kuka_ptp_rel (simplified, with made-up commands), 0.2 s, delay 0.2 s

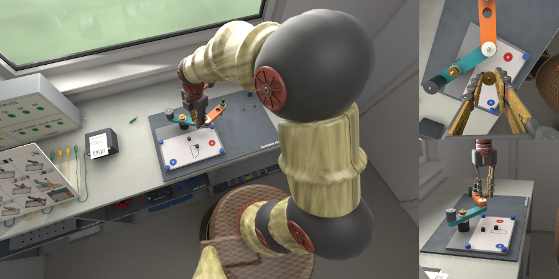R joints -24 1 31 104 0 44 -108, 473 193 181, 0 0 -100, -74 -67 0, 27. Torso joints 255. Camera 39 187 875, 44 -5 -90, -10 -99 0

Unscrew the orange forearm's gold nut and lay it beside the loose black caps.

PTP_REL {A1 -3.39, A2 -0.12, A3 0.59, A4 0.65, A5 0.04, A6 -1.11, A7 3.36}
GRIP(17.1)
